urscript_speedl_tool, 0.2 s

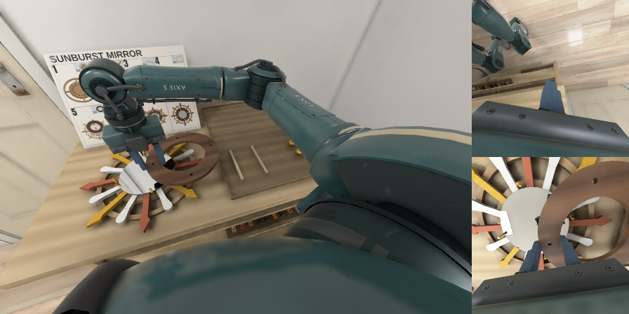R -224 313 286, 0 100 0, 89 0 45, 38. L -416 276 -23, 2 100 0, -99 2 13, 0. Base. Head -37 46. Camera 1190, 0 72 70, 100 0 0

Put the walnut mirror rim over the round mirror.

speedl(in_tool([0.049, -0.238, 0.003, -0.01, -0.03, -0.13]), a=5) # right
rq_move(255) # right
speedl(in_tool([0.000, 0.000, 0.000, 0.00, 0.00, 0.00]), a=5) # left
rq_move(254) # left
set_base([0.000, 0.000, 0.00])
set_head([0.00, 0.00])
